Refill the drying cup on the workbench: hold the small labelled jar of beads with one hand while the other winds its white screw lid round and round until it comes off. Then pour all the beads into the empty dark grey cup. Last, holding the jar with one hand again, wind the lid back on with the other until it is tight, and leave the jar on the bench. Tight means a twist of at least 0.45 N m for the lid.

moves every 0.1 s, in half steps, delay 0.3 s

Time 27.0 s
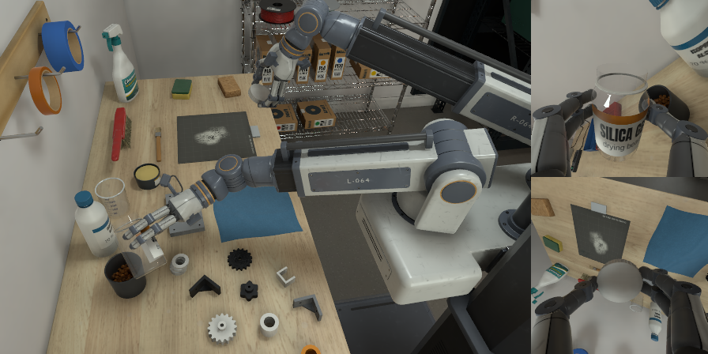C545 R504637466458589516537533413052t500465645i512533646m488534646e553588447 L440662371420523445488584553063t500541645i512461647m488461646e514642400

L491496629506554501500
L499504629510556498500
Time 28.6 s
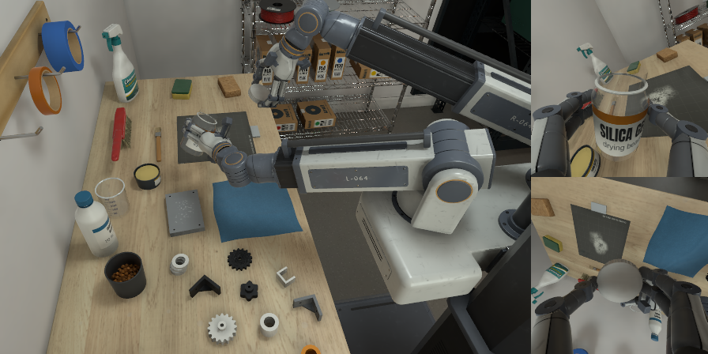C545 R504637466458589516537533413052t500465645i512533646m488533646e553588448 L466666466460519590581552525063t500541645i512461647m488461646e515647405

R496516521473484506500 L563476497510538498500
R491520516473486506500 L532486495506522499500
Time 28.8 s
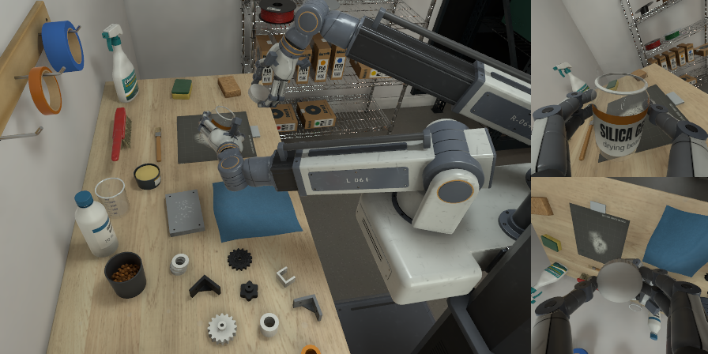C545 R504637466457589514538532413052t500464645i512533646m488533646e554588449 L479663469484512598588547509063t500541645i512461647m488461646e513648404

R487526507476488503500 L512492498
R488522492
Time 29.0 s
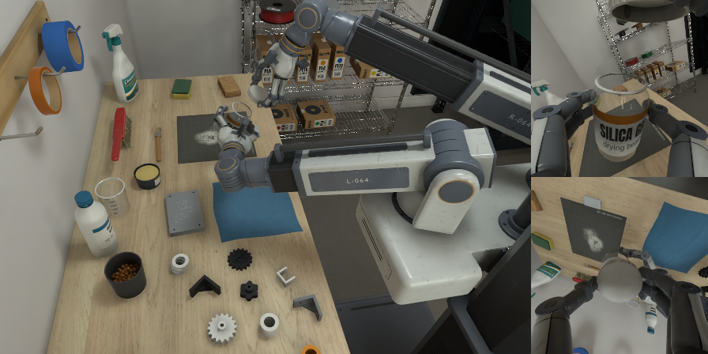C545 R504639467456589504541525412052t500464645i512533646m488533646e554589455 L489660470504507600589545494063t500541645i512461647m488461646e511648404

R492514483
R496508482510506500500
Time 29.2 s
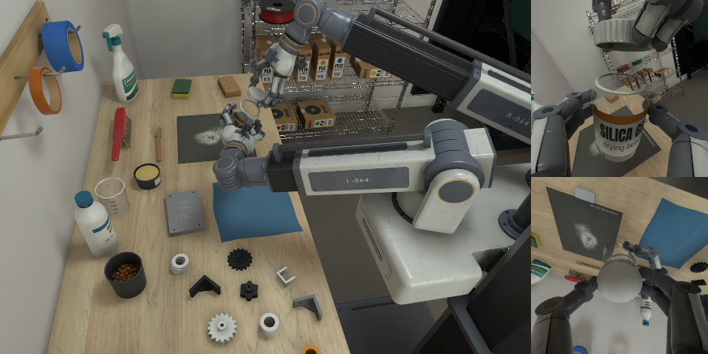C545 R502642469454588491546515413052t500464645i512533646m488533646e552593465 L493658469513505599588545486063t500541645i512461647m488461646e509648403

R497504486524512497500
R498502490536518494500
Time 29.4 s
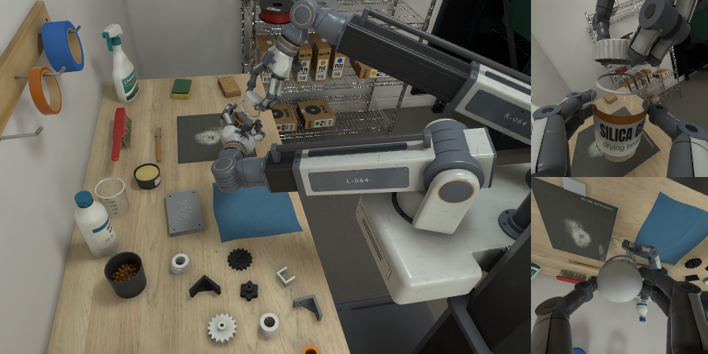C545 R501644468454588487548512413052t500464645i512533646m488533646e551595465 L493658469513505599588544486063t500541645i512461647m488461646e509648404

R499502496538520494500
R500500500528514496500
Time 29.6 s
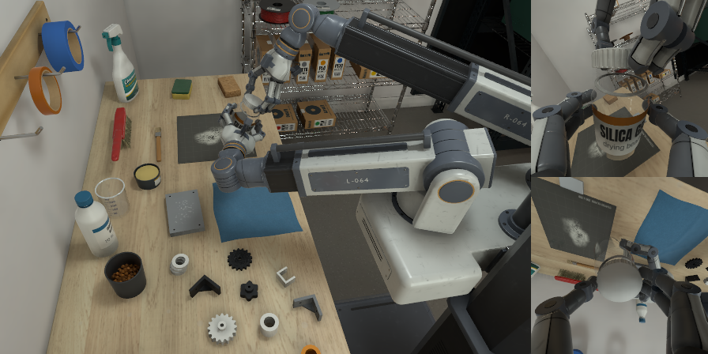C545 R500645467454588492546516413052t500464645i512533646m488533646e551595460 L493658469513504599588545486063t500541645i512460646m488460647e509648403

hold
hold
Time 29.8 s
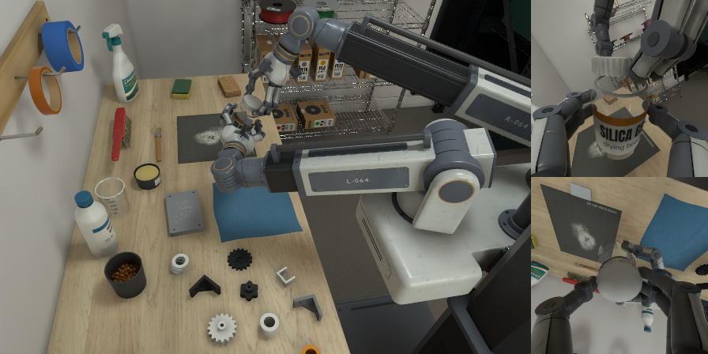C545 R500646467456590506541526413052t500464645i512533646m488533646e550595452 L493658469513504599588545486063t500541645i512460646m488460647e509648403

hold
hold
